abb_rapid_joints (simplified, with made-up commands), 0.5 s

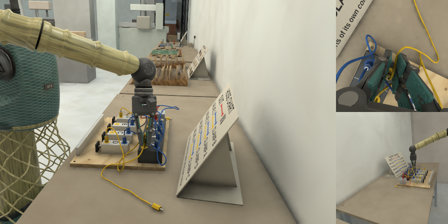R joints 120 35 52 95 -82 -75 113, 831 -237 106, 14 -24 -96, -87 -49 -1, 12. Torso joints 583. Base. Camera 1202 -1000 501, -33 88 -33, 93 36 3
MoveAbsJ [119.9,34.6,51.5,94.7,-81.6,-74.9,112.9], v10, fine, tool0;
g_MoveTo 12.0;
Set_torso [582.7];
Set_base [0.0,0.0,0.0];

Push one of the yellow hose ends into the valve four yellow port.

MoveAbsJ [119.1,34.1,51.0,94.9,-82.7,-74.3,114.0], v30, fine, tool0;
g_MoveTo 7.2;
Set_torso [581.6];
